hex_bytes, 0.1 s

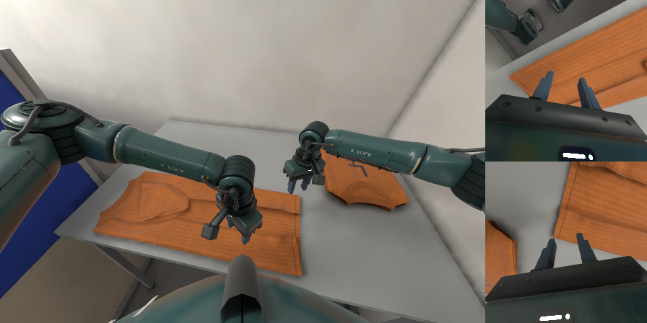R 183 466 382, 0 100 0, -95 0 -31, 40. L -11 446 223, -1 100 0, -65 0 76, 47. Base. Head 0 42. Camera 566, 0 67 74, 100 0 0

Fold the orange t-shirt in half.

7EC7FB83F7F880F8A5A3877D7678337FE7FD74C98B800800800800800
